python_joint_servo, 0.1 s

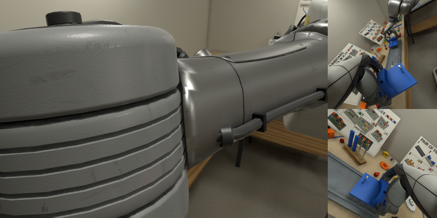R joints 37 43 -60 129 18 -94 79, 546 -127 78, 0 1 -100, 100 -2 0, 73, tips 11 6 134, 26 95 135, 8 96 135, -11 47 60. L joints 47 93 -58 141 77 -40 11, 476 273 184, 0 0 -100, -58 82 0, 73, tips 11 -5 134, 26 -95 135, 7 -95 135, -11 -47 60. Torso joints 732. Base. Camera 99 677 533, 47 -76 -45, -85 -53 0
right.servo_j([0.652, 0.744, -1.045, 2.257, 0.308, -1.633, 1.371])
right.gripper.move(0.073)
right.move_thumb(0.011, 0.006, 0.134)
right.move_index(0.026, 0.095, 0.135)
right.move_middle(0.008, 0.096, 0.135)
right.move_ring(-0.011, 0.047, 0.060)
left.servo_j([0.813, 1.619, -1.010, 2.465, 1.344, -0.692, 0.188])
left.gripper.move(0.073)
left.move_thumb(0.011, -0.005, 0.134)
left.move_index(0.026, -0.095, 0.135)
left.move_middle(0.007, -0.095, 0.135)
left.move_ring(-0.011, -0.047, 0.060)
torso.move(0.732)
base.move(0.000, 0.000, 0.000)

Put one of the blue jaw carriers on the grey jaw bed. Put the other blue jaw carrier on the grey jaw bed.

right.servo_j([0.637, 0.737, -1.059, 2.238, 0.283, -1.608, 1.371])
right.gripper.move(0.059)
right.move_thumb(0.015, 0.050, 0.126)
right.move_index(0.025, 0.073, 0.133)
right.move_middle(0.006, 0.072, 0.131)
right.move_ring(-0.011, 0.046, 0.060)
left.servo_j([0.815, 1.620, -1.009, 2.464, 1.349, -0.692, 0.186])
left.gripper.move(0.058)
left.move_thumb(0.016, -0.050, 0.125)
left.move_index(0.023, -0.073, 0.134)
left.move_middle(0.006, -0.073, 0.131)
left.move_ring(-0.011, -0.046, 0.060)
